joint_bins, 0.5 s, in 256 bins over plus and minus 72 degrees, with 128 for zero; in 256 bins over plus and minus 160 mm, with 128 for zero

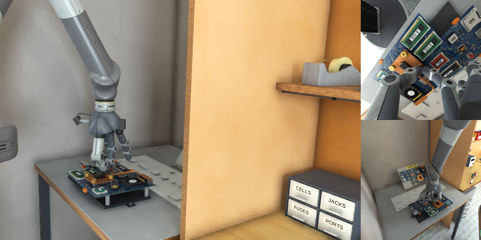R joints -7 28 -27 130 19 32 -60, 444 -122 82, 0 0 -100, 99 16 0, 0, tips 0 -9 174, 30 110 168, 0 10 178, -30 111 167. Torso joints 779. Base. Camera -464 -777 437, 90 40 -18, 41 -91 4

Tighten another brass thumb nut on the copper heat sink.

112 134 110 127 145 136 183 0 128 128 128 128 128 128 128 128 128 128 128 128 128 128 128 128
